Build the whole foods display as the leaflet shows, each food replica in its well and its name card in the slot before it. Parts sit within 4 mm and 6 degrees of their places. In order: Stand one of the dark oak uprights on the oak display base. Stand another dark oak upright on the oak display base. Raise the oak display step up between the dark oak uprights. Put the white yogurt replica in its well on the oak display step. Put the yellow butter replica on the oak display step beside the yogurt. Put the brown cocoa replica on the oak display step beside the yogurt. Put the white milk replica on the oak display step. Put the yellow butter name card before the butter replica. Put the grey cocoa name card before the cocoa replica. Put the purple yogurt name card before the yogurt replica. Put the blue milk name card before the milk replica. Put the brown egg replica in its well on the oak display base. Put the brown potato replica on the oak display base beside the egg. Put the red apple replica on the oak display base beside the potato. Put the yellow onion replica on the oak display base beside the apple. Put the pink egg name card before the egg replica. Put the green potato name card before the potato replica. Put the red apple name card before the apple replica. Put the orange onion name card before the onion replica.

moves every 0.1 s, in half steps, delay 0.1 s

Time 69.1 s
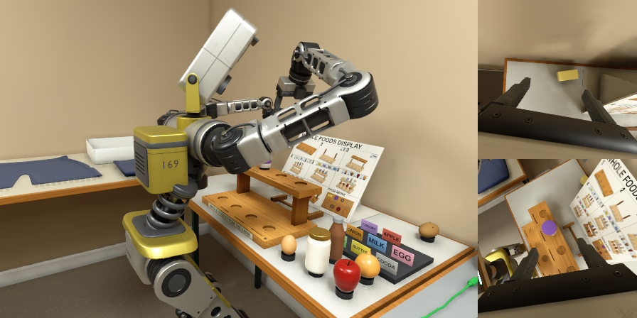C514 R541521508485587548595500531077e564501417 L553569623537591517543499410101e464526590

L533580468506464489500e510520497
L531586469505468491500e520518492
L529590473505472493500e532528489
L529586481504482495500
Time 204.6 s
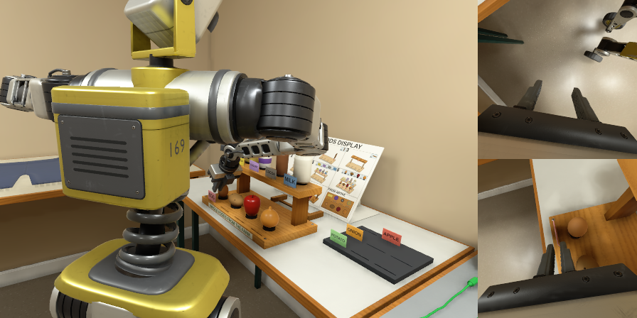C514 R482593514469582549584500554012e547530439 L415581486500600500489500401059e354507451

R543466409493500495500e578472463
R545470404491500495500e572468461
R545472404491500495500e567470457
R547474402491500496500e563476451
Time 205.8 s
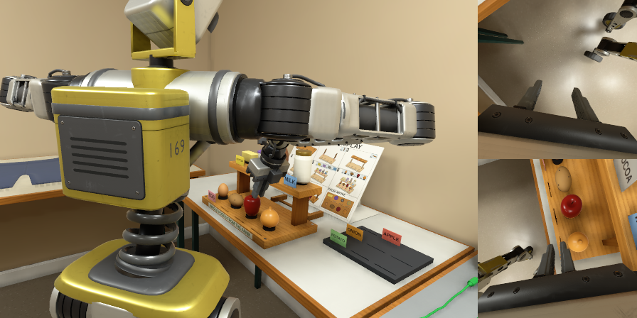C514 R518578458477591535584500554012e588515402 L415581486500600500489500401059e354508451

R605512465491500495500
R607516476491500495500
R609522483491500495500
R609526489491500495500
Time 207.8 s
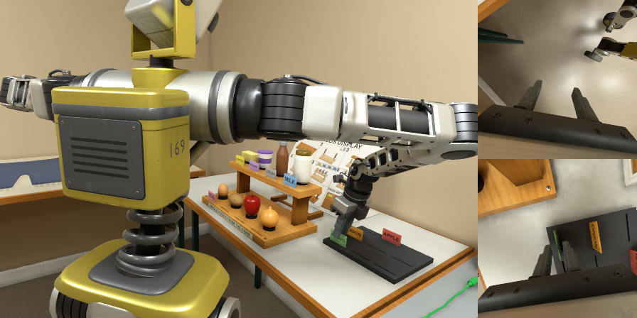C514 R578604452486597521584500554022e594515377 L415581486500600500489500401059e354508451

hold
R500500500
hold
R500500500500500500478
hold
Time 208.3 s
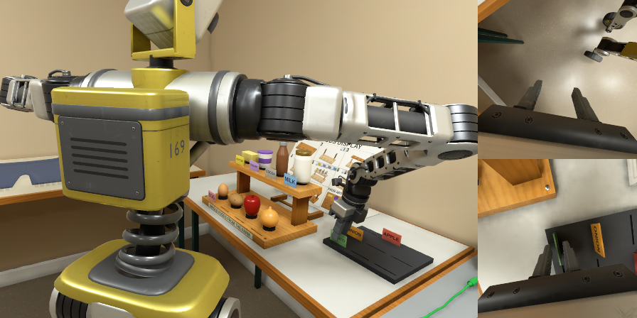C514 R577606452486597522584500554022e594515379 L415581486500600500489500401059e354508451

hold
hold
hold
hold
R500476500
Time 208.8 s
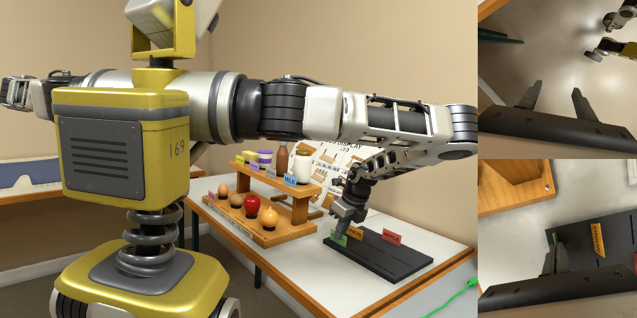C514 R577606452486597522584500554001e594515379 L415581486500600500489500401059e354508451

R496452499
R475440497
R451444494
R424450493498500499500
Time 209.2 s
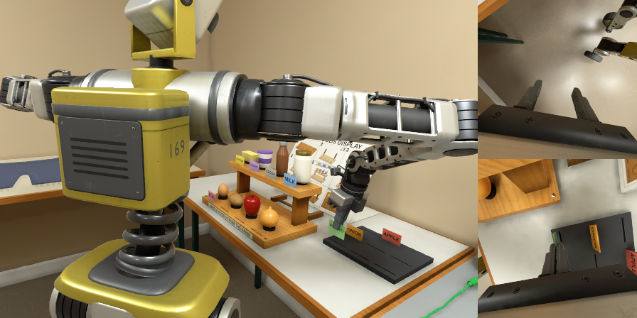C514 R574597452486597522584500554001e594513376 L415581486500600500489500401059e354508451

R405456490496500499500
R393460488
R392464487496500499500
R393468490496500499500e493494557
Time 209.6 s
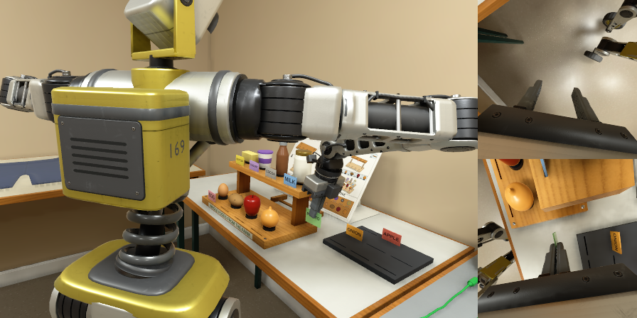C514 R554587449487597520584500554001e594512377 L415581486500600500489500401059e354508451

R393472496496500499500e490494573
R393478507496500499500e480498593
R392484519496500499500e470502608
R396490538496500499500e455504620
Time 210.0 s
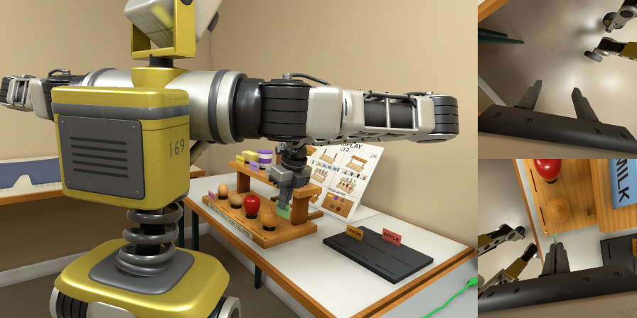C514 R531582449489598517584500554001e592511392 L415581486500600500489500401059e354507451

R401498553496500499500e442508619
R413506568e433508610
R424514578498500499500
R435518587496500499500
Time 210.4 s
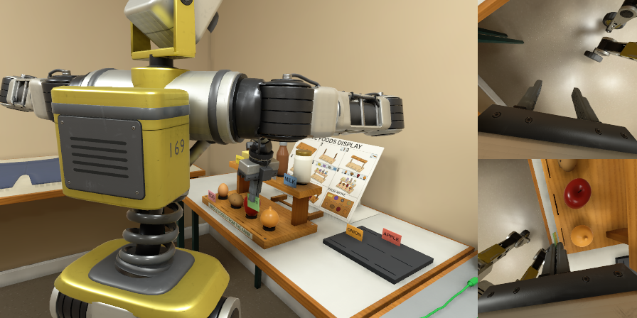C514 R511582462491598515584500554001e580512417 L415582486500600500489500401059e354508451

R444524592
R449528596498500499500
R453532598499500497500
R456536595499500497500
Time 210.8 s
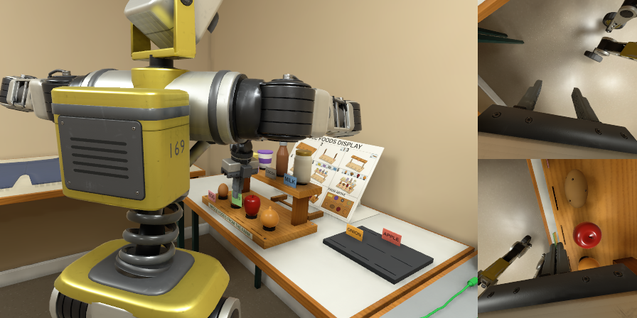C514 R499587481492599512584500554001e564516433 L415581486500600500489500401059e354508451

R459542587
R468546567500498500500
R481548544
R493532523
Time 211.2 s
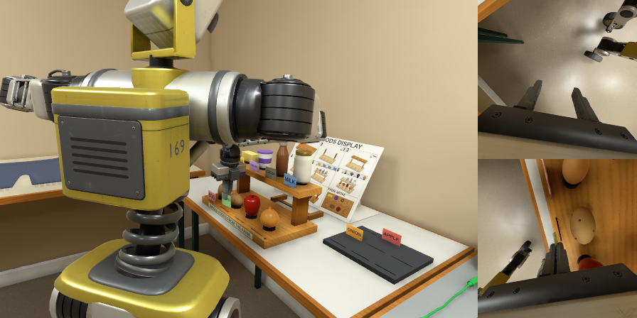C514 R491596497493599511584500554001e546522442 L415581486500600500489500401059e354508451

hold
hold
hold
hold
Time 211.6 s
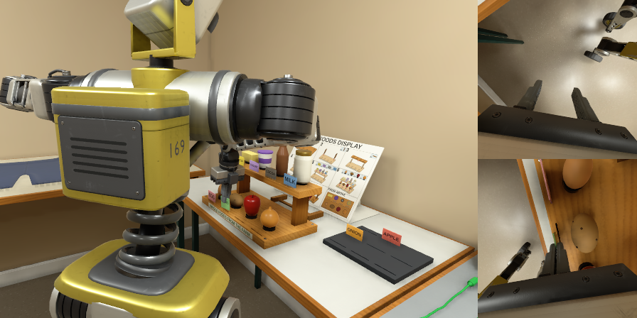C514 R490599499493599511584500555001e542525443 L415581486500600500489500401059e354508451

R505504504500502500500
R507506505
R506508502
R501508503
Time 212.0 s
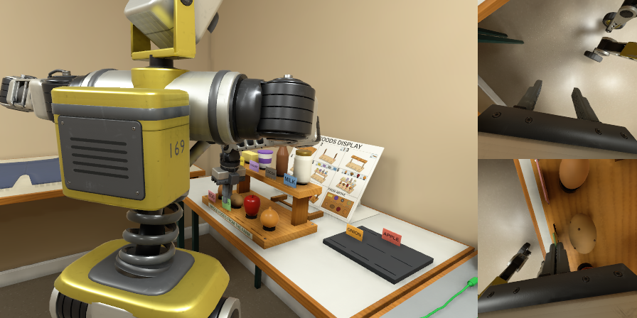C514 R491600499493599511584500554001e542525442 L415581486500600500489500401059e354508451

R498506506
R496502509
R496502511
R496500511
